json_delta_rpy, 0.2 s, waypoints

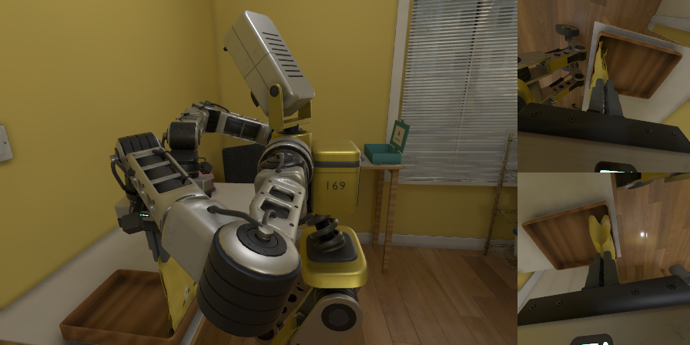R 274 199 999, 5 16 -99, -100 3 -4, 4. L 279 300 1000, 4 -16 -99, 100 -3 4, 4. Base. Camera 16 755 1302, 14 -95 -29, -99 -14 -4

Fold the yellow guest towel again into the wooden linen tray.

{"right": {"position": {"x": 30.4, "y": -0.8, "z": -10.0}, "rotation": {"roll": 0.1, "pitch": 0.2, "yaw": -0.1}, "grip": 0.01}, "left": {"position": {"x": 30.4, "y": -0.8, "z": -10.0}, "rotation": {"roll": 0.1, "pitch": 0.2, "yaw": 0.0}, "grip": 0.05}}
